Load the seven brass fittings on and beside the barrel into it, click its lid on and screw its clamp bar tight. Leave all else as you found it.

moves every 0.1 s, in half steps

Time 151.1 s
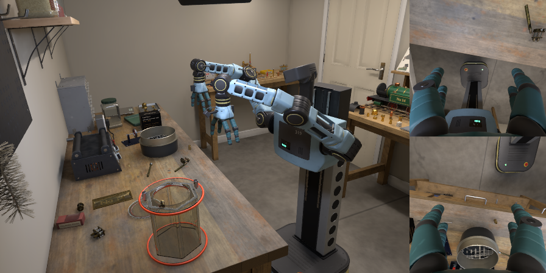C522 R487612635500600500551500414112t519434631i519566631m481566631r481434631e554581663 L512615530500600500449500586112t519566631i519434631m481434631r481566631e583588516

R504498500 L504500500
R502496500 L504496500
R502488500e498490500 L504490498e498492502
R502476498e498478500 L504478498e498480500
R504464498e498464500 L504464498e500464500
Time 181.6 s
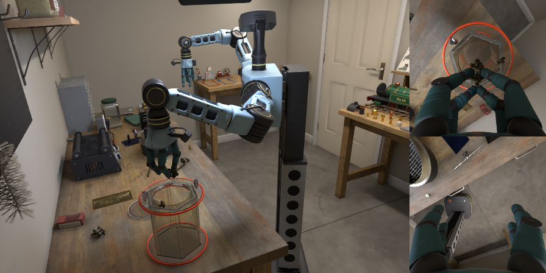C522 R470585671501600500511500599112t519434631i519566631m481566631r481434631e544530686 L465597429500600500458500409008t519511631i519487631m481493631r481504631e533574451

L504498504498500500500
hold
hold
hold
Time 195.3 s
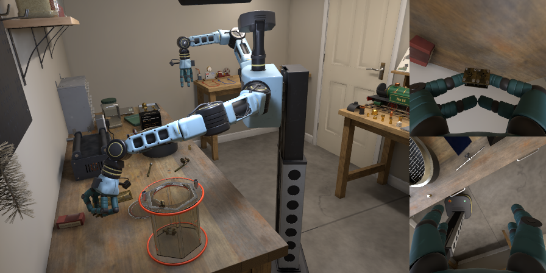C522 R468585669501600500510500600112t519434631i519566631m481566631r481434631e543530686 L407635435461584463577507436023t519518609i519479610m481492604r481508604e502574465

L590374481522498476500
L594372481524500474500
L600378483524500474500
L608386481526500474500
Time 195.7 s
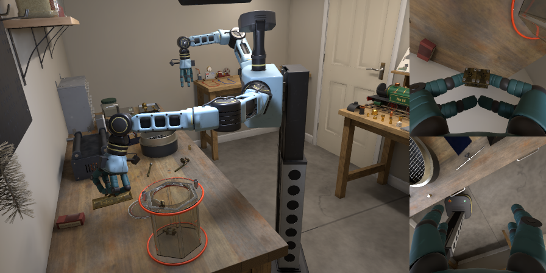C522 R468585669501600500510500600112t519434631i519566631m481566631r481434631e543530685 L421616432473593474578506437023t519518609i519479610m481492604r481508604e511569459

L624406479526498472500
L638430477526498472500
L652460478526498470500
L660488480526498472500
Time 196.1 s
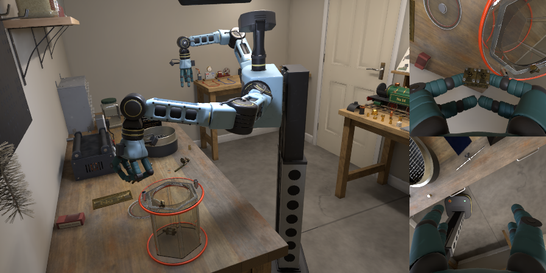C522 R468585669501600500510500600112t519434631i519566631m481566631r481434631e543530685 L443605428486598487579503439023t519518609i519479610m481492604r481508604e522569454

L658514484524498474500
L648534488522498476500
L618548491516500480500
L576558497510500486500
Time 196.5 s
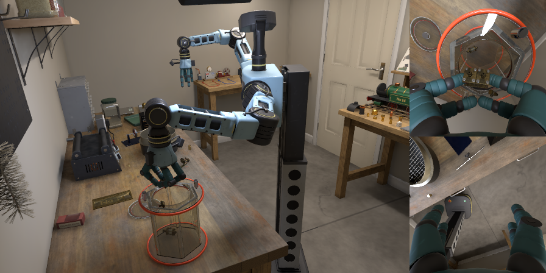C522 R468585669501600500510500600112t519434631i519566631m481566631r481434631e543530685 L463609426496600498580502439023t519518609i519479610m481492604r481508604e535576450

L538558500
L514546502
L506530502t500496498i500507496
Lt500501500i500501500
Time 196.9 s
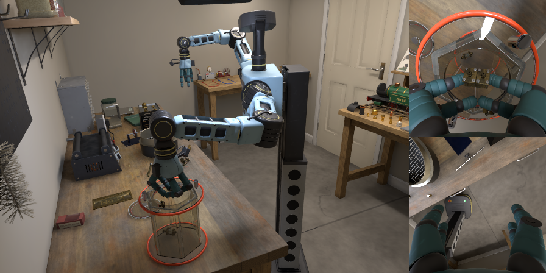C522 R468585669501600500510500600112t519434631i519566631m481566631r481434631e543530685 L467618426500600500579500439024t519518609i519479610m481492604r481508604e539578450

Lt500502500i500498500m500498500r500502500
Lt500504500i500496500m500496500r500504500
Lt500508502i500493503m500486504r500514504
Lt500510505i500489507m500484507r500516507
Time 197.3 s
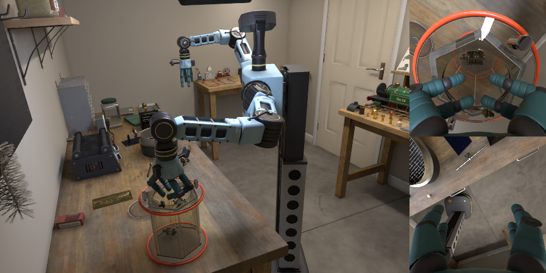C522 R468585669501600500510500600112t519434631i519566631m481566631r481434631e543530685 L468618426500600500579500439033t519523610i519475611m481487605r481513605e540578450

Lt500505503i500496503m500486507r500514507
Li500500499m500491505r500509505
hold
Li500502498m500497501r500503501
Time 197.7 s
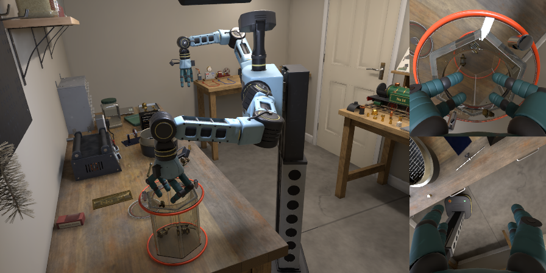C522 R468585669501600500510500600112t519434631i519566631m481566631r481434631e543530685 L468618426500600500579500439041t519529613i519471613m481473612r481527612e540578450

hold
hold
hold
hold
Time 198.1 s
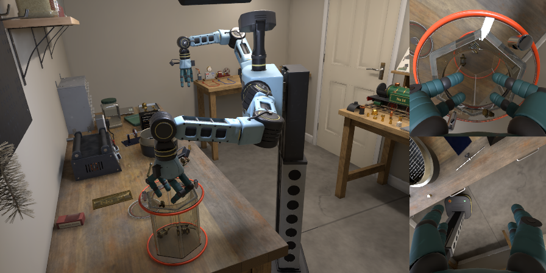C522 R468585669501600500510500600112t519434631i519566631m481566631r481434631e543530685 L468618426500600500579500439040t519528613i519472612m481472612r481528612e540578450

L502488502
L502474502500498500500
L502446498500494500500
L502428496500488500500
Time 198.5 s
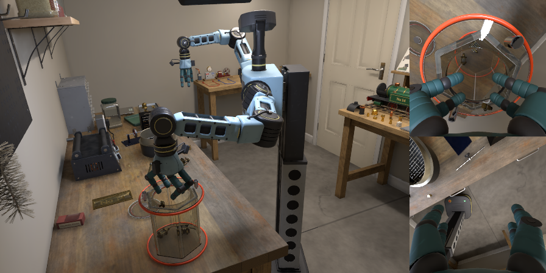C522 R468585669501600500510500600112t519434631i519566631m481566631r481434631e543530685 L468614426500600500580500441040t519528613i519472612m481472612r481528612e539578450

L502436496
hold
Le496490500
hold
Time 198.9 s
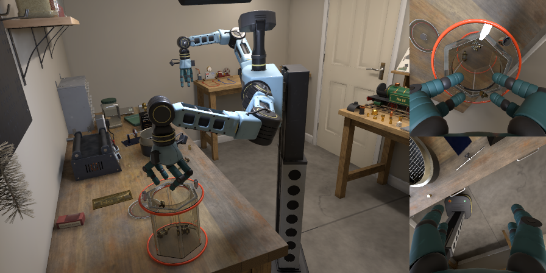C522 R468585669501600500510500600112t519434631i519566631m481566631r481434631e543530685 L468607426500600500583500444040t519528613i519472612m481472612r481528612e537576450

Re498496498 Le504482500
hold
Re498502498 Le504480500
hold
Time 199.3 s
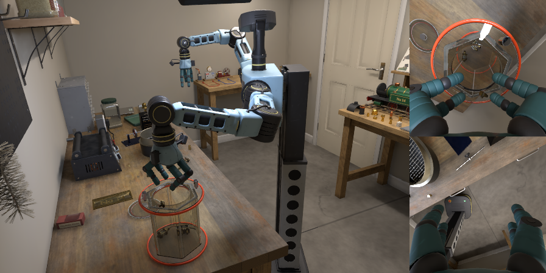C522 R468585669501600500509500600112t519434631i519566631m481566631r481434631e543530685 L468607425500600500583500444040t519528613i519472612m481472612r481528612e537574450

Re500500500 Le504480500
hold
Re500500500 Le506478500
Le504478502
